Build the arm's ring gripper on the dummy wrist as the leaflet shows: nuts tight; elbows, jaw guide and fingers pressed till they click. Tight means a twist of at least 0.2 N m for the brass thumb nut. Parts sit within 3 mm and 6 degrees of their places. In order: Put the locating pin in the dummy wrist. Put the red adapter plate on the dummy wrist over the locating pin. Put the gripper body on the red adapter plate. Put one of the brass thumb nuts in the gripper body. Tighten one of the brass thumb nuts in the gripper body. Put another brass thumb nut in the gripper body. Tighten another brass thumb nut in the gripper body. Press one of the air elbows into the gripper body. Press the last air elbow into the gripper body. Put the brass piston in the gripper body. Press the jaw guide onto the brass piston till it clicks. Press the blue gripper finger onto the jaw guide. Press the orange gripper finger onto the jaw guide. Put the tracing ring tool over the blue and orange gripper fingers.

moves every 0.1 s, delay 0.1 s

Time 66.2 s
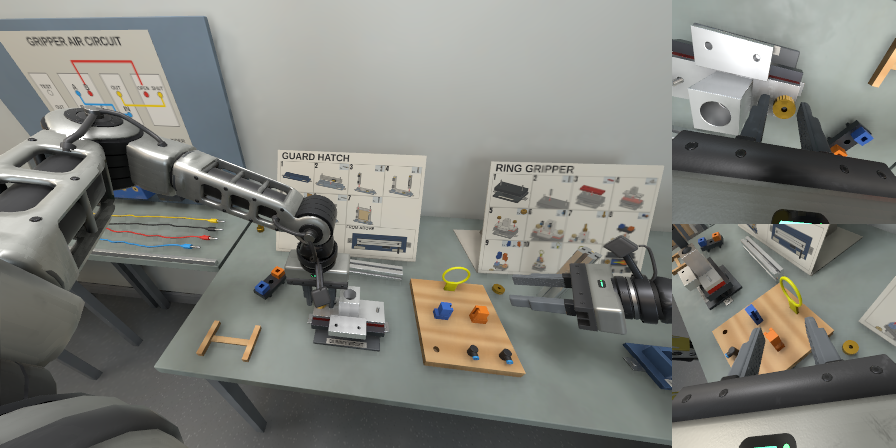C538 R588594319433555550560500580050e623555220 L492606319500600500400500500035e425526322 E522538

L500500500500444500500e498501500
L500500500500444500500
L500500500500445500500
L500501500500445500500e498502500
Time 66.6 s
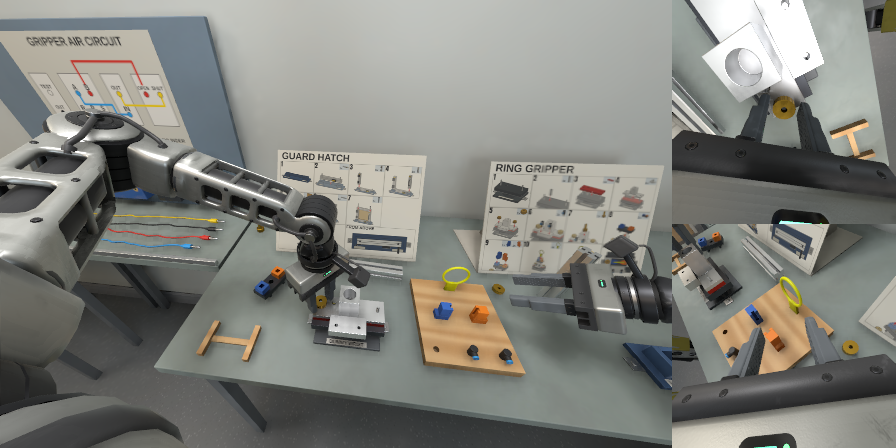C538 R588594319433555550560500580050e623555220 L492606319500600500433500426035e425527322 E522538

L500501500500445500500
L500500500500444500500e500500500
L500500500500444500500
L500500500501445500500
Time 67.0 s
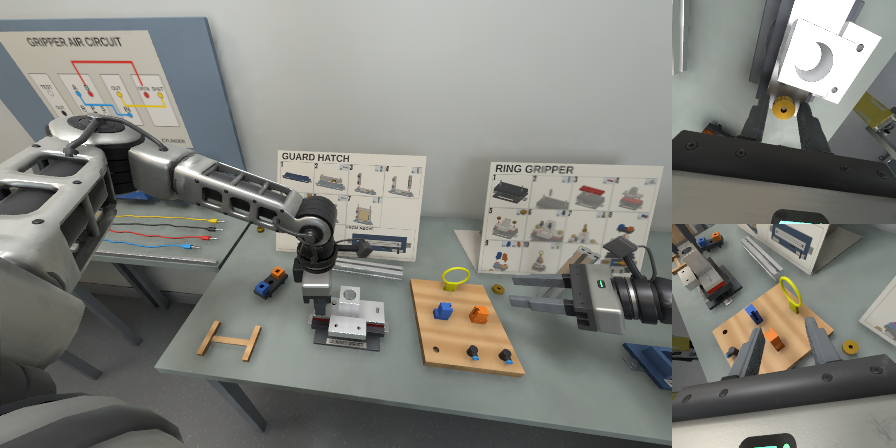C538 R588595319433555550560500580050e623555220 L492607319500600500511500401035e424528322 E522538

L500500500501445500500
L500500500500444500500e499500500
L500500500500444500500
L500500500500445500500
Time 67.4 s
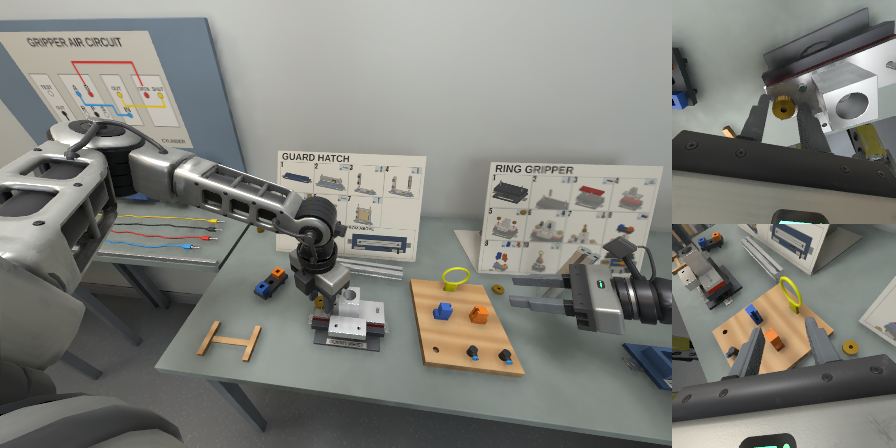C538 R588595319433555550560500580050e623555220 L492607319500600500581500441035e424529322 E522538

L500500500500445500500e500501500
L500500500500444500500
L500500500500444500500
L500500500500445500500
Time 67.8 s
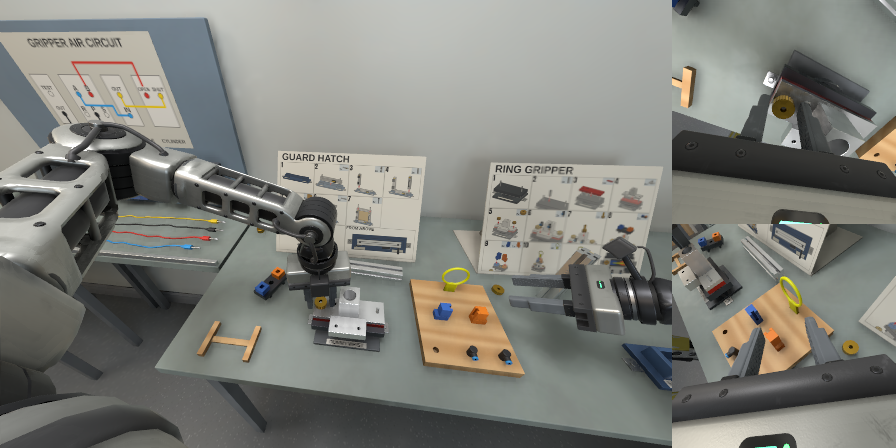C538 R588595319433554550560500580050e623555220 L492607319500600500598500521035e424530322 E522538

L500500500500445500500e501500500
L500500500500445500500
L500499500500448500500
L500500500500467500500
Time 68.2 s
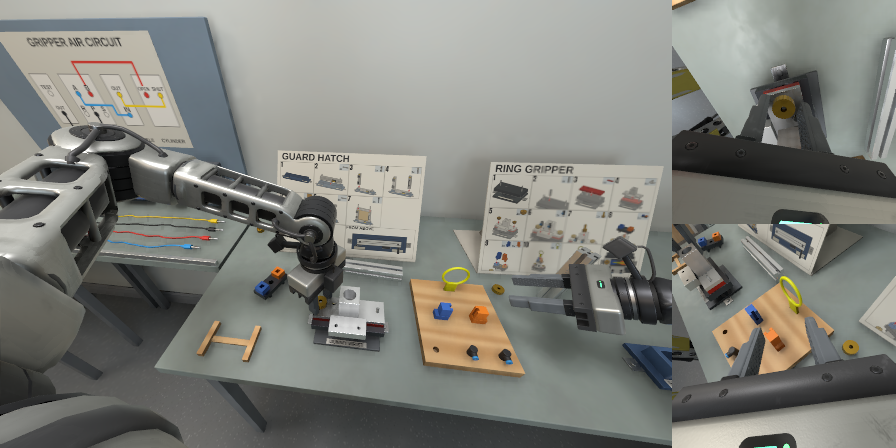C538 R588595319433554550560500580050e623555220 L492607319500600500551500586035e423531322 E522538

hold
hold
hold
L500500500500500500465
hold
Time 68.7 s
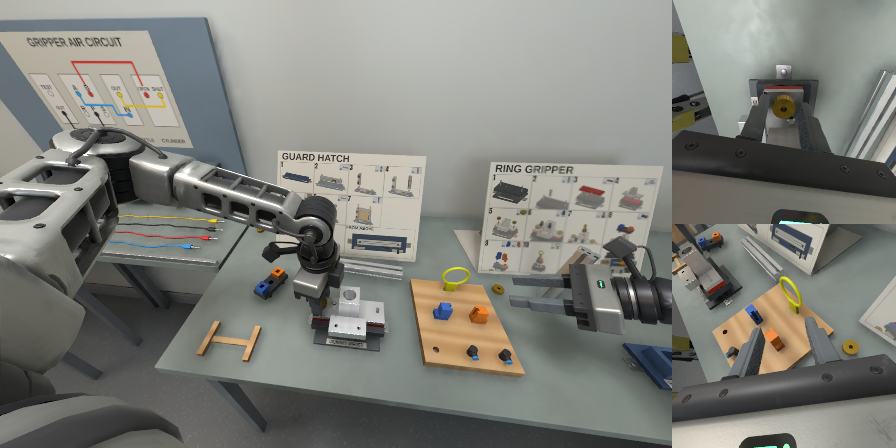C538 R588595319433555550560500580050e623555220 L492607319500600500533500594035e423531322 E522538

L500500500
hold
L500500500500513500500
L500500500500535500500
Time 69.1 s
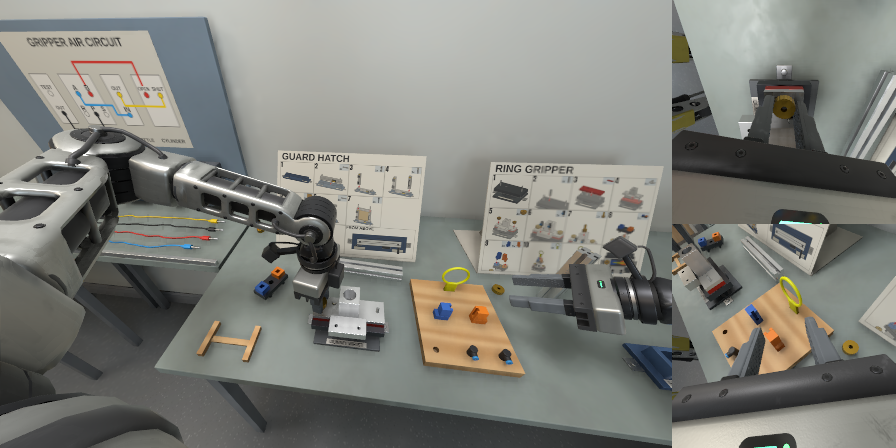C538 R588595319433555550560500580050e623555220 L492607319500600500535500594025e423531322 E522538

L500500500500550500500e500496500
L500500500500555500500
L500500500500555500500
L500500500500555500500e502495501
